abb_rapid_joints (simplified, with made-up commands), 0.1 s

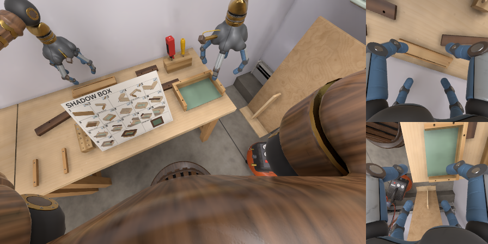R joints 70 109 -88 129 -74 79 -82, 520 -302 298, 0 0 -100, 77 -64 0, 122, tips 0 -71 179, 71 0 179, 0 71 179, -71 0 179. L joints 51 85 -87 85 83 -90 19, 775 374 192, 4 0 -100, -97 24 -4, 119, tips 0 69 179, 70 0 179, 0 -69 179, -69 0 179. Torso joints 324. Base. Camera 96 -16 746, 40 -11 -91, -26 -97 0
T_ROB_R: MoveAbsJ [70.4,109.0,-88.5,129.2,-74.5,79.0,-82.5], v10, fine, tool0;
T_ROB_R: g_MoveTo 122.3;
T_ROB_R: Set_thumb [0.0,-71.2,179.0];
T_ROB_R: Set_index [71.0,0.0,178.8];
T_ROB_R: Set_middle [0.0,70.8,178.9];
T_ROB_R: Set_ring [-70.8,0.1,179.1];
T_ROB_L: MoveAbsJ [51.4,85.1,-87.4,84.7,83.3,-90.2,19.1], v10, fine, tool0;
T_ROB_L: g_MoveTo 118.8;
T_ROB_L: Set_thumb [0.0,69.2,179.1];
T_ROB_L: Set_index [69.5,-0.3,178.9];
T_ROB_L: Set_middle [0.1,-69.2,179.1];
T_ROB_L: Set_ring [-69.4,-0.1,179.0];
Set_torso [324.3];
Set_base [0.0,0.0,0.0];

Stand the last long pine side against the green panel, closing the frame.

T_ROB_R: MoveAbsJ [70.4,108.9,-88.6,129.3,-74.6,78.9,-82.4], v10, fine, tool0;
T_ROB_R: g_MoveTo 122.2;
T_ROB_R: Set_thumb [0.0,-71.4,179.1];
T_ROB_R: Set_index [71.3,0.0,178.9];
T_ROB_R: Set_middle [0.0,70.9,178.9];
T_ROB_R: Set_ring [-71.1,0.1,179.2];
T_ROB_L: MoveAbsJ [50.2,84.4,-88.6,79.5,82.3,-88.0,6.3], v300, fine, tool0;
T_ROB_L: g_MoveTo 119.2;
T_ROB_L: Set_thumb [0.0,68.9,179.1];
T_ROB_L: Set_index [69.9,-0.3,178.9];
T_ROB_L: Set_middle [0.0,-69.5,179.1];
T_ROB_L: Set_ring [-69.7,-0.1,179.0];
Set_torso [325.1];
Set_base [0.1,0.0,0.0];
